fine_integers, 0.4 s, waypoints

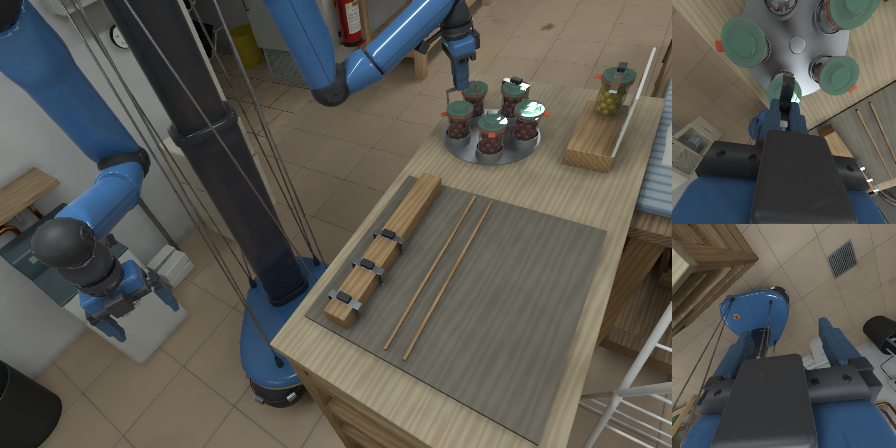R 315 -288 135, 0 0 -100, 0 -100 0, 94. L 196 586 183, 4 11 -99, 92 -40 -1, 15. Base. Camera 871 -75 719, -65 23 -73, 51 84 -19
31501,-28779,13470,-31405,11,-28,9400,19571,58583,18302,-25640,-16813,-1501,1471,0,0,0

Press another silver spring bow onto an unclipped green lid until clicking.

31493,-28765,13477,-31414,12,-29,9400,15851,66586,17929,-24130,-19278,-877,0,-7,14,2
